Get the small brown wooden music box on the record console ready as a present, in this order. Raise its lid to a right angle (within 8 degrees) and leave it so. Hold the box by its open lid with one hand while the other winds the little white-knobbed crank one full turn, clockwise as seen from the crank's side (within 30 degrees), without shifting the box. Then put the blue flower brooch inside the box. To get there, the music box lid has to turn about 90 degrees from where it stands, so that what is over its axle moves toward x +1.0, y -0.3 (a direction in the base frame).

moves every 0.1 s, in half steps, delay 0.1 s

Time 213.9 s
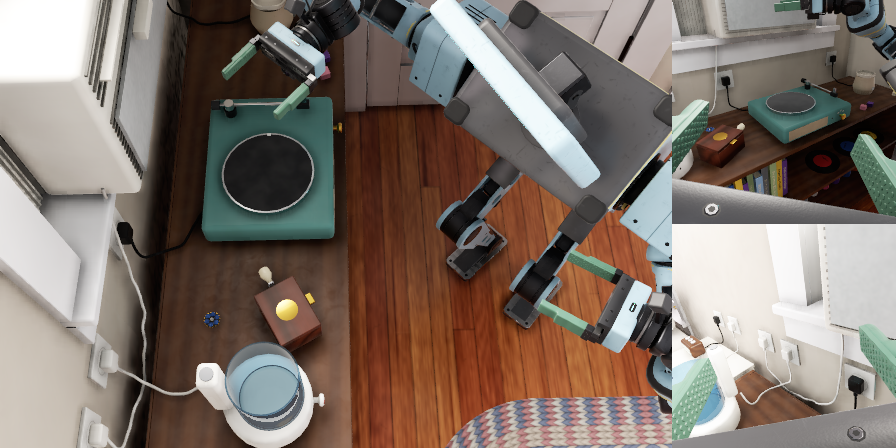C564 R457744431434506425425494566110e490781538 L579764354417507556555525579110e651832327

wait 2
L499498501501502501500
L495492506503504503500
L492488509506506505500e496500499
L490482510509508508500e499500499
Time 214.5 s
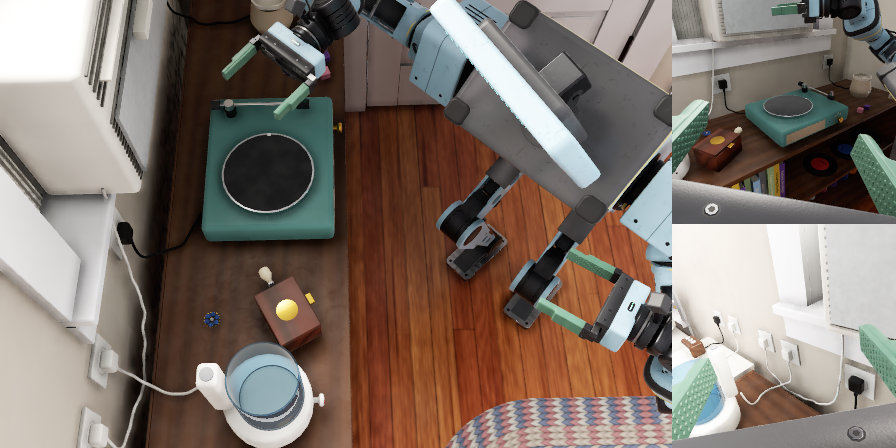C564 R457744431434506425425494566110e490781538 L578762354418505557557524579110e650832326

L488478513513508509500e494500500
L485474516516510512500e489502500
L482470516517512514500e486502500
L481466515520514513500e483500501
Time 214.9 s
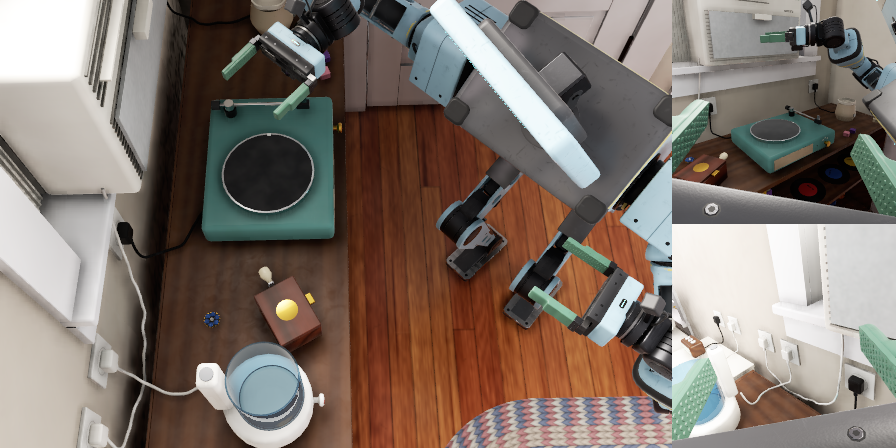C564 R457745431434506425425494566110e490781538 L575758357423492563560521577110e649832326

L478462515525514515500e483500501
L475458512529514516500e480502501
L473456508532512516500e477502501
L469456504533512514500e476502499
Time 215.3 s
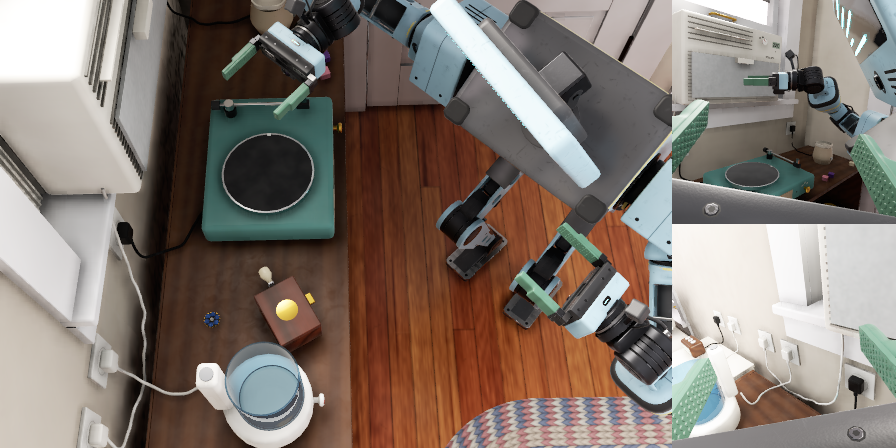C564 R457744431434506425425494566110e490781538 L570749360432472567566514574110e645832326

L465456500537510513500e475502501
L457458493541508511500e470502502
L451462487543506510500e468500503
L444468483544504508500e465498503
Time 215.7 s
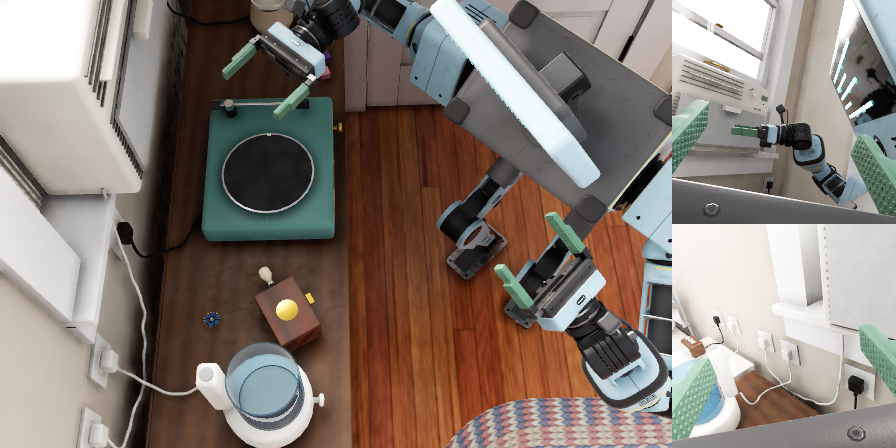C564 R457744431434506425425494566110e490781538 L562740359440447560571499570110e639832326

L433476481544502503500e462496503
L424484481544498500500e458494504
L415494483544494494500e455494504
L405506488542492487500e451490506
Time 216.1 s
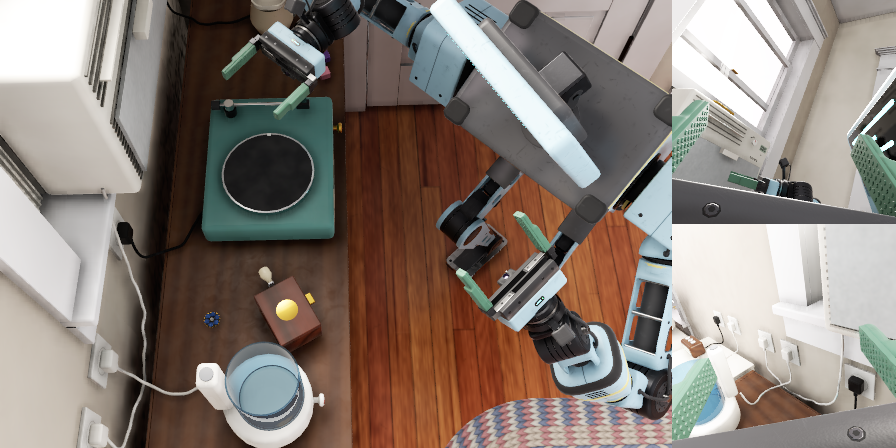C564 R457744431434506425425494566110e490781538 L546735355441429540571478567110e631831327

L396520494536490482500e449486505
L390534504533486476500e448484506
L386552514527484468500e446482507
L388566526521484462500e446478507
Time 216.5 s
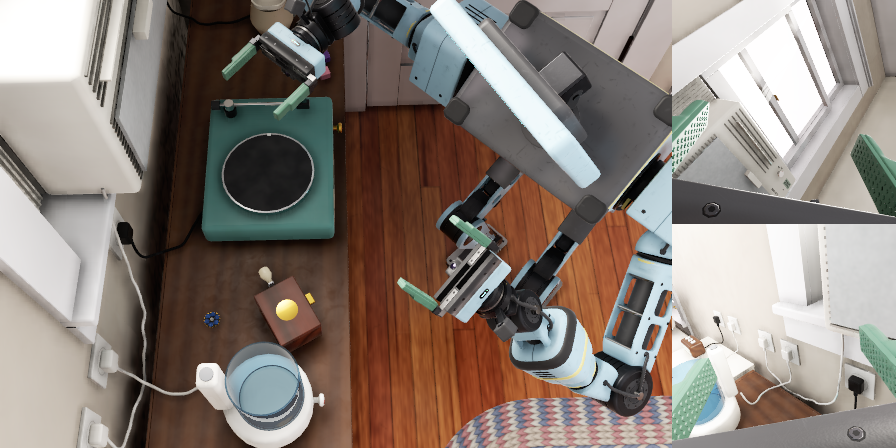C564 R457744431434506425425494566110e490781538 L523740355429432515560451563110e619829328

L391582535514482458500e448476509
L397596543507482454500e448474512
L408608548500482450500e451474512
L421616552494484448500e452472513
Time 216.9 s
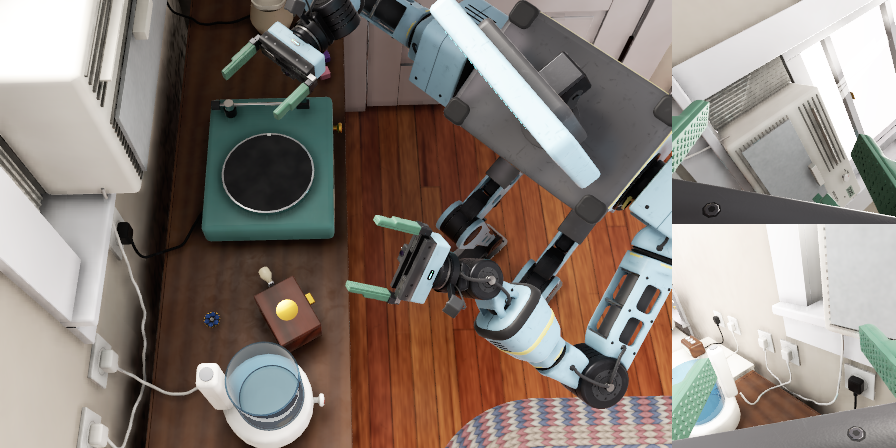C564 R457744431434506425425494566110e490781538 L500759363410457499533430563110e607825331

L435622552490484447500e455470513
L452624548484484447500e457470514
L468622544478484447500
L480618539474486449500
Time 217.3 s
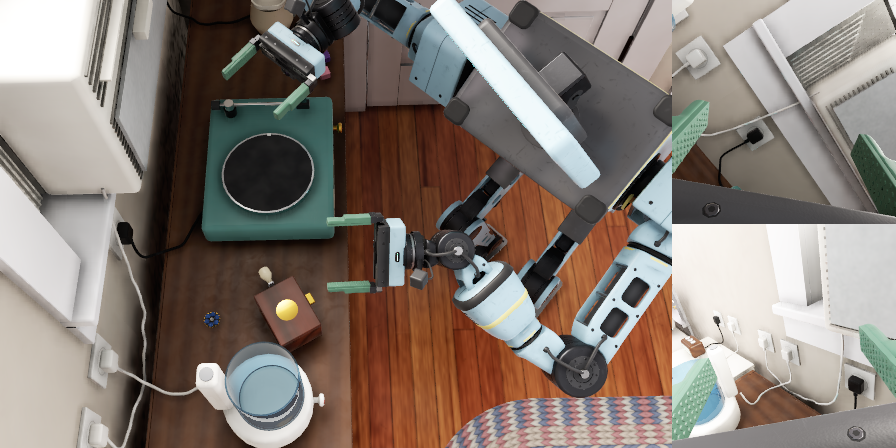C564 R457745431434506425425494566110e490781538 L487786374401494490497431572110e598819334

L493612531471488451500
L504604525472488454500e469474515
L511594518472490457500e471472514
L516584512472490460500e474476514
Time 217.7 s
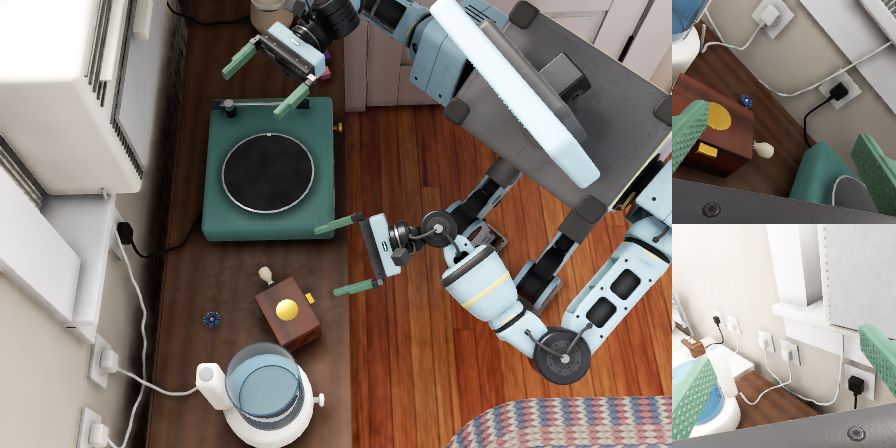C564 R457744431434506425425494566110e490781538 L486809381406525478468453583110e590814338

L520574505472492463500e478480515
L523560502473492467500e479482513
L521550498476494472500e483486512
L520542497481494477500e486488509
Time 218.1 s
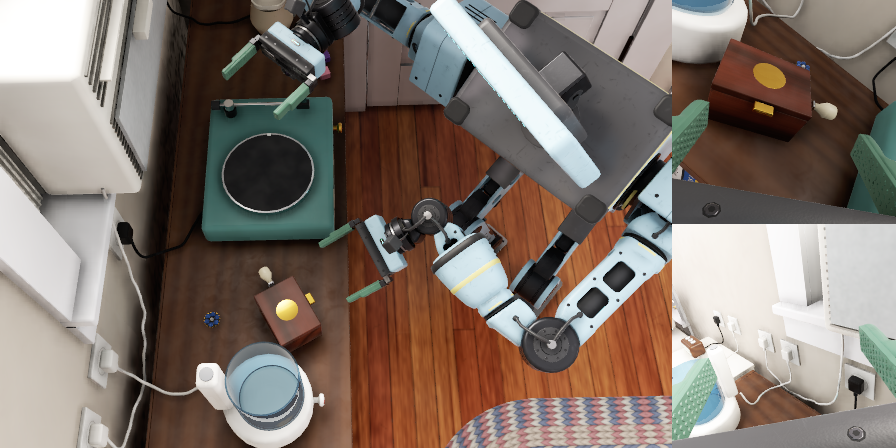C564 R457745431434506425425494566110e490781538 L491825382417543466455481587110e585810341

L518532495482496481500
L514524497487496485500
L508514497491498489500
L506508497
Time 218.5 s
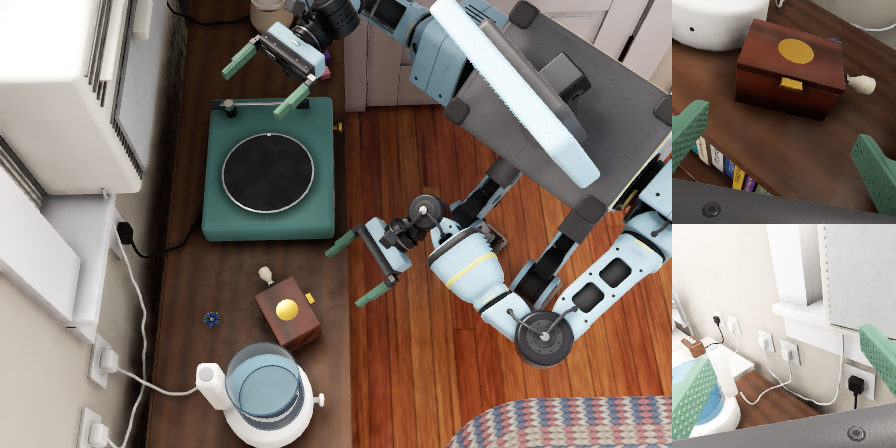C564 R457744431434506425425494566110e490781538 L494831381424549458451498587110e583808343

L503502500499500499500
hold
L500500500
hold
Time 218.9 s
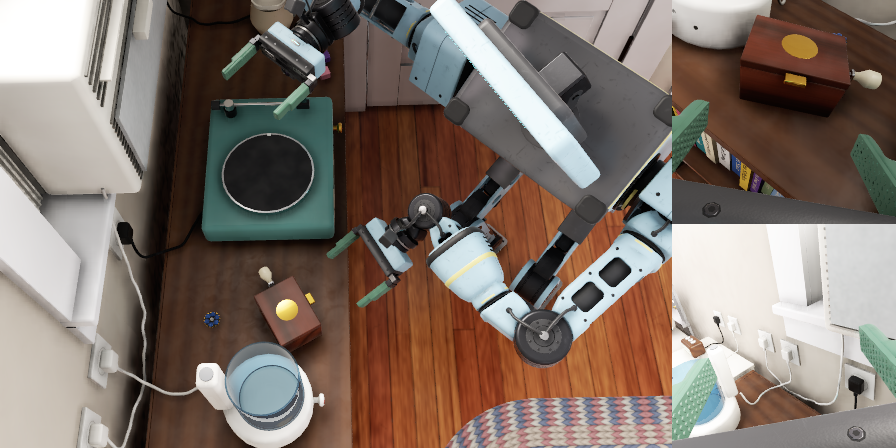C564 R457744431434506425425494566110e490781538 L495831381425550457451500587110e582807343

L499502499500500500481
L491506497
L483510495500500500464
L479512494
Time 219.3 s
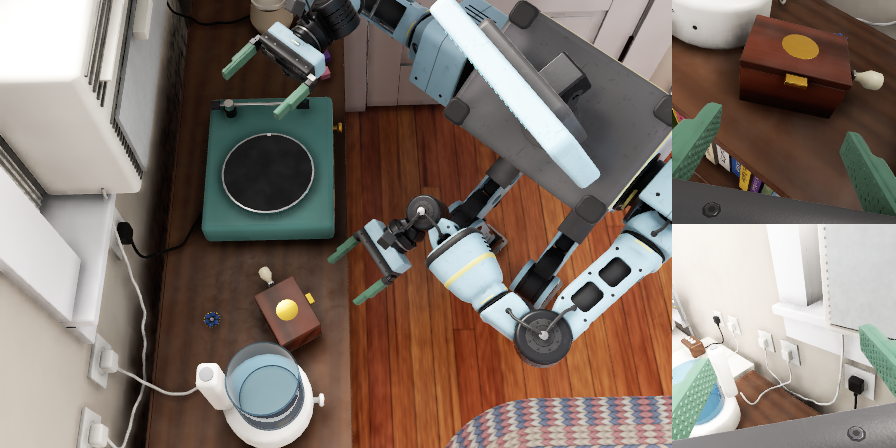C564 R457744431434506425425494566110e490781538 L493832380425550457451500587085e582808343

L479514494500500500471
L479514494
L478514491500500500472
L478514491
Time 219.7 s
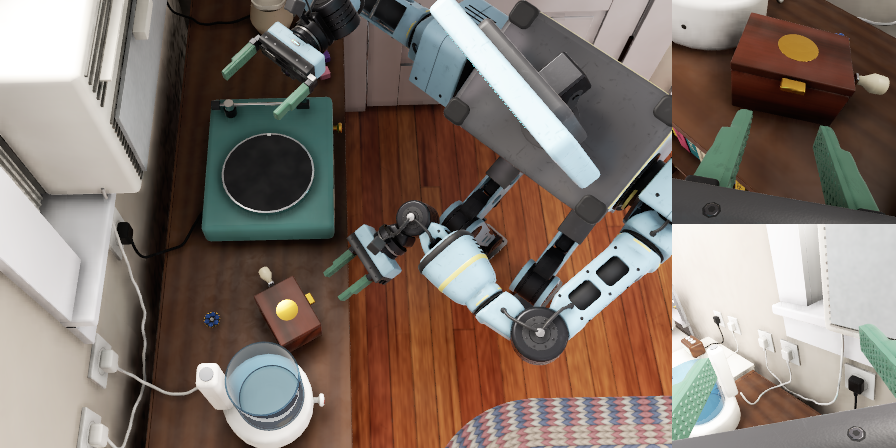C564 R457744431434506425425494566110e490781538 L489835379425550457451500587041e581808345

L479514494500498500475
L479514494
L478514491
L478514488
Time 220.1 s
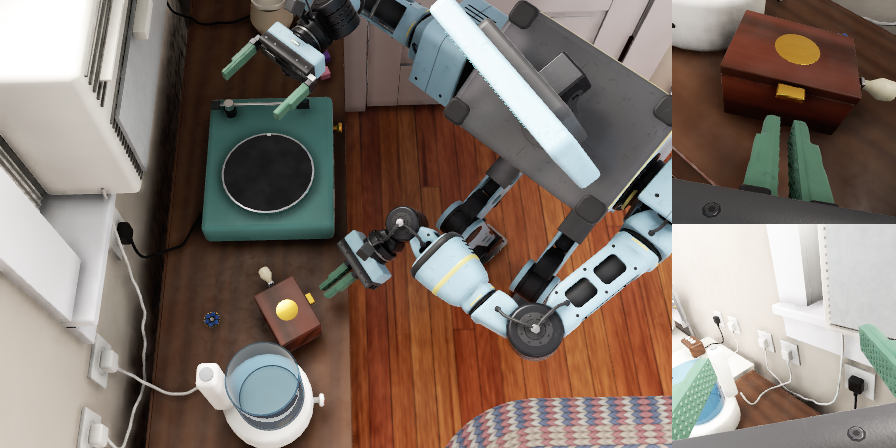C564 R457744431434506425425494566110e490781538 L484838377425550456450500586009e580809347

L476514488
L477514489
L481510491
L488494492
